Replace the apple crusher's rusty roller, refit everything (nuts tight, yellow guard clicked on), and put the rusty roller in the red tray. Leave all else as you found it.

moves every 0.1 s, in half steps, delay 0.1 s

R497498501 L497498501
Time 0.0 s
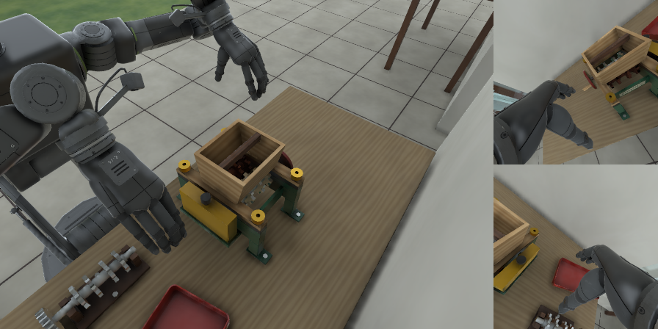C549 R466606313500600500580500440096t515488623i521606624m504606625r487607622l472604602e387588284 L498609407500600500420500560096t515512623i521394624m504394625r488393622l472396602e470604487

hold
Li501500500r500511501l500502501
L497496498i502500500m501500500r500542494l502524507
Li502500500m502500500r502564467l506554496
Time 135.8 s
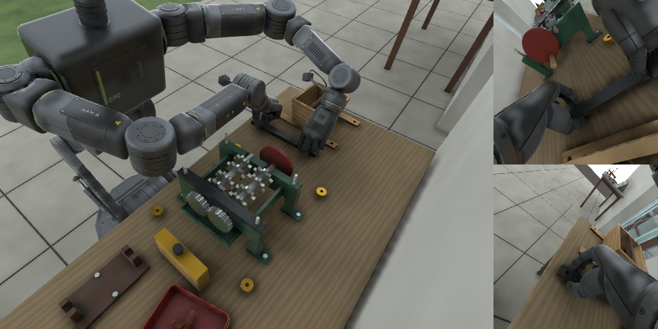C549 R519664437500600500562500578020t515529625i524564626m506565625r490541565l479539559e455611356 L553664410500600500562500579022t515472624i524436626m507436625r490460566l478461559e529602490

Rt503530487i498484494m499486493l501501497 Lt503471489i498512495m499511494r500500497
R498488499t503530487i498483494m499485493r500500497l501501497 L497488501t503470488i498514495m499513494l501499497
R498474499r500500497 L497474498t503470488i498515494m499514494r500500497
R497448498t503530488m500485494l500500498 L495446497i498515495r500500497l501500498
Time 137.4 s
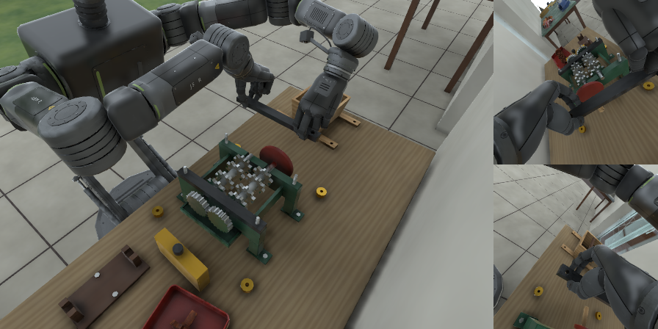C549 R505622407501600500563499578018t516530624i525563625m507564625r490542556l478542551e440582334 L539622380500600501562500579018t515470624i524437625m506436624r490457556l478458551e529583470

R446498387499500502500e421522428 L444496386e481496396
R456508411e436522445 L455506409e480504415
R472524445 L472522445e488512449
R487528477 L488526478e496516481
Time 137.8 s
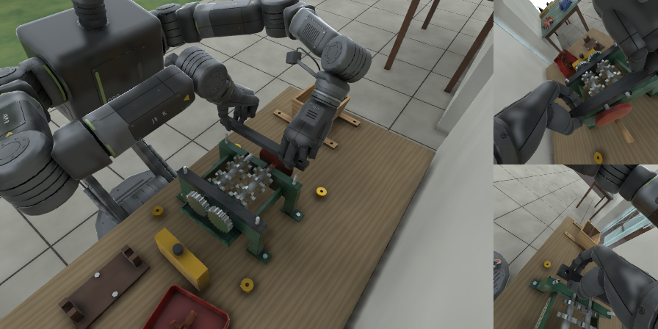C549 R496624386500600500563499578018t516530624i525563625m507563625r490542556l478542551e423587318 L529624359499600501563499578018t515470624i524437625m506436624r490457556l478458551e525583449

R496516495 L498516496e500510493
L499502502
L499496502498500499500
L497494501
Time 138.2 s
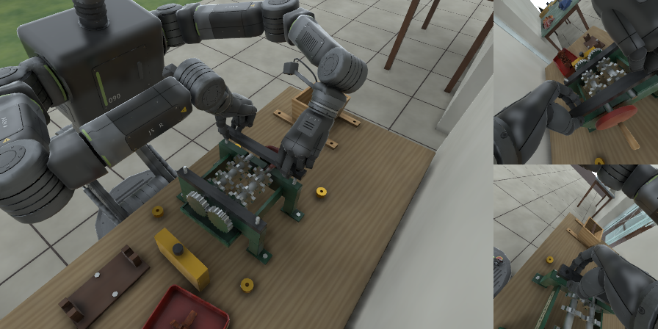C549 R495626385500600500563500578018t516530624i525563625m507563625r490542556l478542551e422589317 L529626358500600501562500578018t515470624i524437625m506436624r489457556l478458551e525584449

hold
R497498501
R498502503 L499500502
R498506506 L498504503
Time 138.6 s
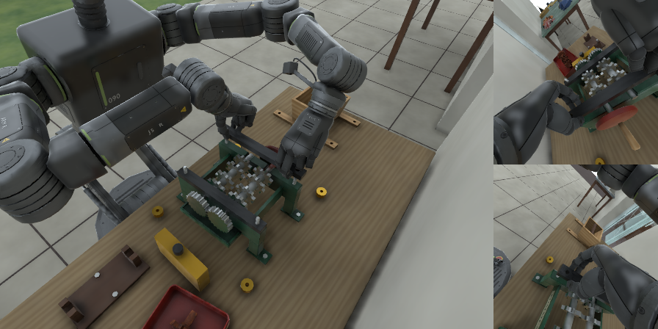C549 R495626385500600500563500578018t516530624i525563625m507563625r490542556l478542551e422589317 L529626358500600500562500578018t515470624i524437625m506436624r489457556l478458551e525584449

R498508506 L498508503
R498508503 L498508503
R496508502 L497508501
R497508501 L497506501
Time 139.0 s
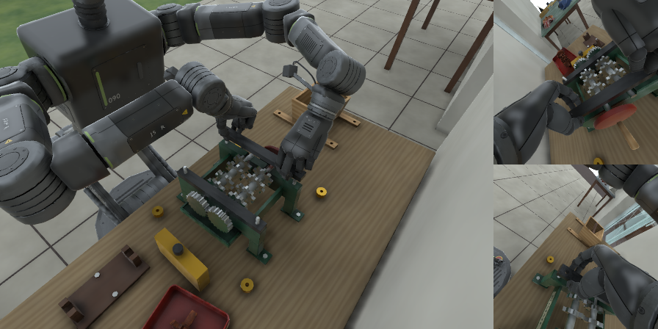C549 R496629386500600500563500578018t516530624i525563625m507563625r490542556l478542551e423590317 L529629359500600500562500578018t515470624i524437625m506436624r489457556l478458551e526585449

L497502501
Rt504530487r499501500
hold
R496496502
hold
R497502501 L497502501
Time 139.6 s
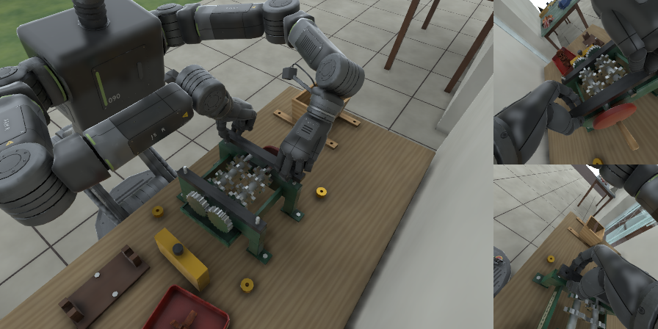C549 R496630386500600500563500578018t516530624i525563625m507563625r489543556l478542551e423590317 L529630359500600500563500578018t515470624i524437625m506436624r489457556l478458551e526586450

R497512501 L497510501
R496520502 L499518502
R498522503 L499522502
R498518503 L499520502
